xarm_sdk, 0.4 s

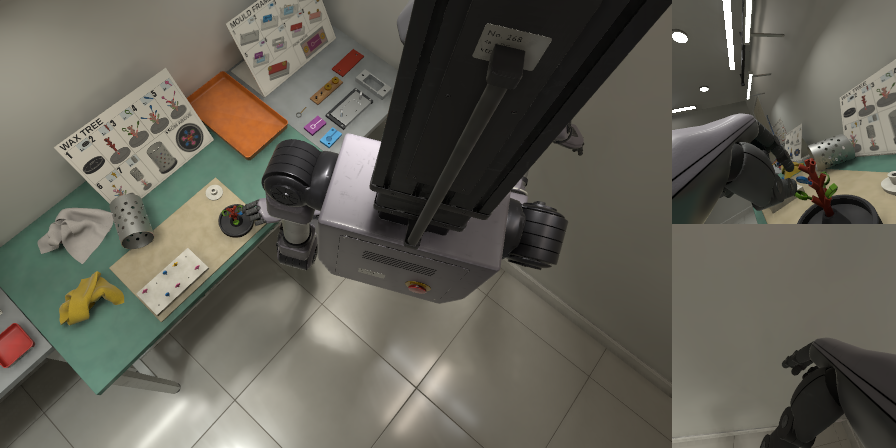R 584 -423 273, 6 -1 -100, 56 -83 4, 96, tips 15 -12 123, 26 105 124, 5 106 125, -16 106 122, -40 102 103. L 167 446 113, -26 75 -61, 45 -47 -76, 1, tips 15 -35 124, 21 -58 125, 5 -44 73, -11 -40 65, -27 -38 58. Base. Camera -347 65 1432, 39 7 -92, 27 -96 4
right.set_servo_cartesian([584.1, -423.4, 273.1, 177.5, -2.6, 34.0])
right.set_gripper_position(850)
right.move_thumb(15.0, -12.0, 123.1)
right.move_index(25.9, 105.4, 124.4)
right.move_middle(5.0, 106.3, 125.3)
right.move_ring(-16.1, 106.2, 121.7)
right.move_little(-39.7, 102.0, 103.2)
left.set_servo_cartesian([166.7, 446.1, 112.9, -128.8, -12.4, 28.8])
left.set_gripper_position(6)
left.move_thumb(14.6, -35.0, 124.2)
left.move_index(21.4, -57.7, 124.9)
left.move_middle(5.0, -43.6, 72.9)
left.move_ring(-11.3, -40.0, 65.2)
left.move_little(-27.1, -37.7, 58.4)
base.move(0.0, 0.0, 0.0)

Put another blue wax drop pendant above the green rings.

right.set_servo_cartesian([584.0, -423.3, 273.1, 177.5, -2.6, 34.1])
left.set_servo_cartesian([112.1, 469.9, 113.5, -132.3, 1.5, 28.2])
left.set_gripper_position(41)
left.move_thumb(14.6, -32.0, 124.2)
left.move_index(21.4, -60.7, 125.9)
left.move_middle(5.0, -43.6, 73.8)
left.move_ring(-11.5, -39.8, 65.9)
left.move_little(-27.0, -37.5, 59.7)
